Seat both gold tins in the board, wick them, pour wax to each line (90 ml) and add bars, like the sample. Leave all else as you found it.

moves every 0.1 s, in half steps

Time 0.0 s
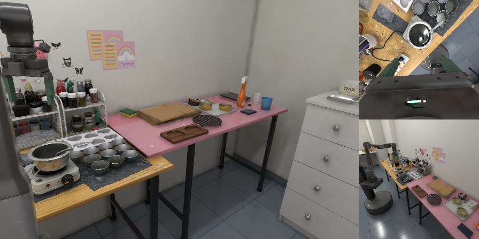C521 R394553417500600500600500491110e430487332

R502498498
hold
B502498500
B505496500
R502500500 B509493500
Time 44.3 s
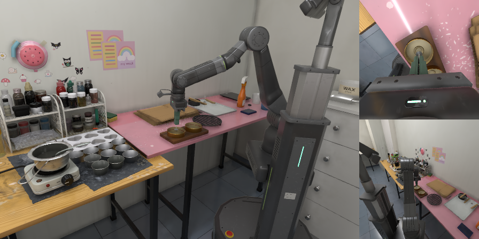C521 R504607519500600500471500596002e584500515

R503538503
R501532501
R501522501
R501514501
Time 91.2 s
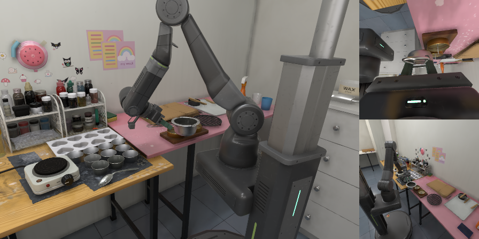C521 R496598491566565539446505584031e498480451

hold
hold
hold
hold
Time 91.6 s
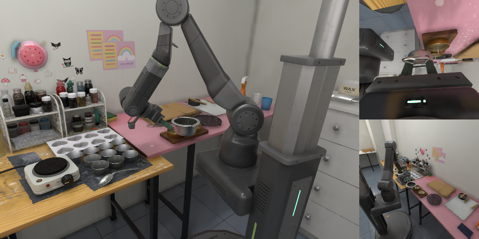C521 R496598491566565539446505584031e498480451

hold
hold
hold
hold
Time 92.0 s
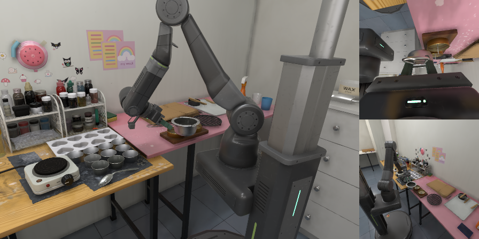C521 R496598491566565539446505584031e498480451

hold
hold
hold
hold
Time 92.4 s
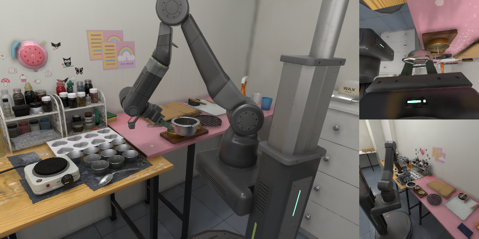C521 R496598491566565539446505584031e498480451

hold
hold
hold
hold
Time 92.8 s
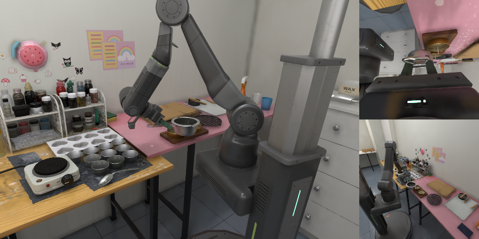C521 R496598491566565539446505584031e498480451

hold
hold
hold
hold
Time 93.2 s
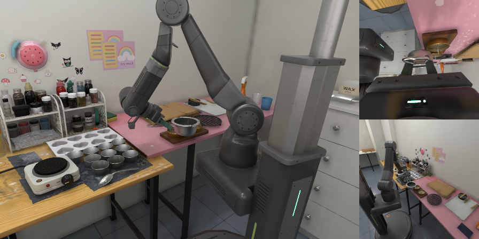C521 R496598491566565539446505584031e498480451

hold
hold
hold
R498498502499500494500
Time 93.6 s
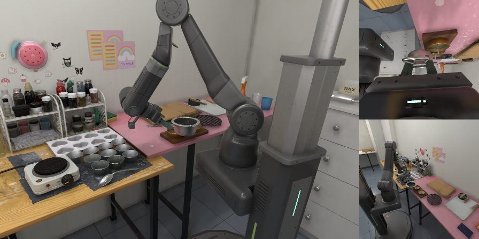C521 R496598491566564538446505584031e498480451

R497496503494500491500
R497496505490500490500
R498496509485500489500
R496496511480500484500
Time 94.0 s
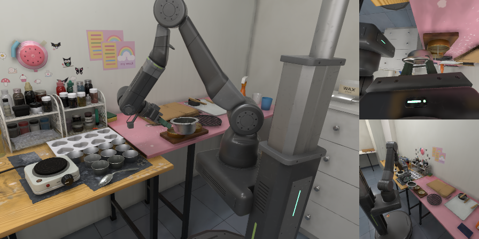C521 R495598492571563532447517583031e496482453

R496494511478500483500
R498494509478500483500
R497494507478500484500
R498496502480500486500
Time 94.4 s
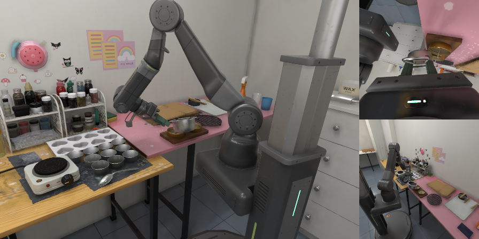C521 R494597494578559521450538578031e493485458

R500496502483500488500
R502494502485500489500
R500494502490500490500
R502496500494500491500
